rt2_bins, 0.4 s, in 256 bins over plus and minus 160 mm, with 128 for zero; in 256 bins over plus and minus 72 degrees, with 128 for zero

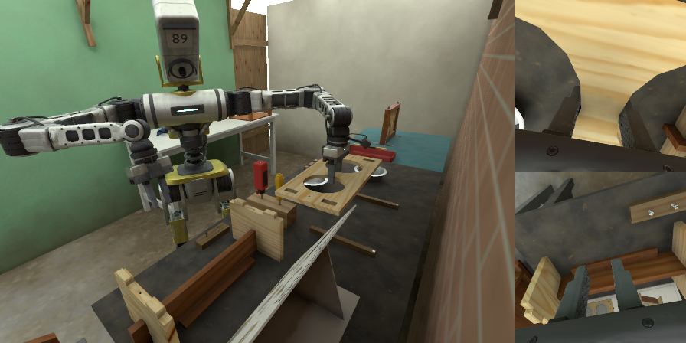R 374 -128 211, 22 12 -97, -50 87 0, 27. L 413 434 192, 0 0 -100, 53 -85 0, 41. Base. Camera 1041 -51 561, -87 29 -40, 33 94 -4

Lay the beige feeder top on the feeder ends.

0 128 128 128 128 128 128 193 135 58 149 128 128 128 184 128 128 128
